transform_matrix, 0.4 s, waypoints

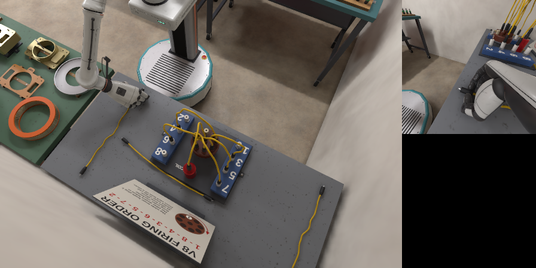R 571 195 -2, -44 0 -90, 0 100 0, 4, tips 25 48 154, 25 84 156, 9 62 105, -14 57 94, -30 55 85. Base. Camera 1017 802 1129, -32 -18 -93, -47 88 -1
matrix: -0.898 0.005 -0.441 0.571 0.005 1.000 0.000 0.195 0.441 -0.002 -0.898 -0.002; gripper: 0.004; thumb: 0.025 0.048 0.154; index: 0.025 0.084 0.156; middle: 0.009 0.062 0.105; ring: -0.014 0.057 0.094; little: -0.030 0.055 0.085
base: 0.000 0.000 0.000

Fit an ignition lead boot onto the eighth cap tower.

matrix: -0.897 0.005 -0.442 0.571 0.005 1.000 0.002 0.195 0.442 -0.001 -0.897 -0.004; gripper: 0.000; thumb: 0.025 0.055 0.152; index: 0.026 0.076 0.153; middle: 0.009 0.062 0.102; ring: -0.014 0.058 0.091; little: -0.030 0.056 0.082
